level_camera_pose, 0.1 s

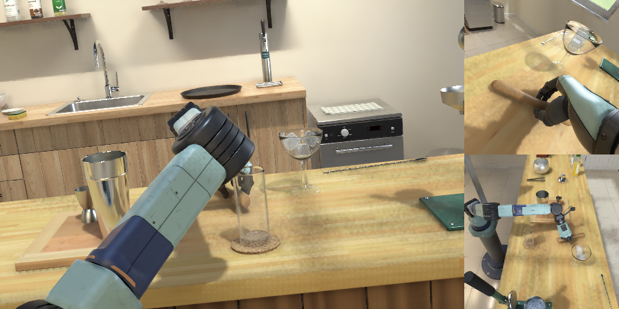R -48 439 1407, -14 96 24, 93 5 35, 17, tips 16 31 123, 23 63 124, 6 64 124, -10 40 58, -21 40 53. Camera 469, -3 24 97, 99 11 0
R488610602486596524593505535017t500500500i500500500m500500500r500500500l500500500

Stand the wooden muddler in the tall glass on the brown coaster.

R496610593481596519581505558003t501513496i499493498m500493497r499501499l500501499
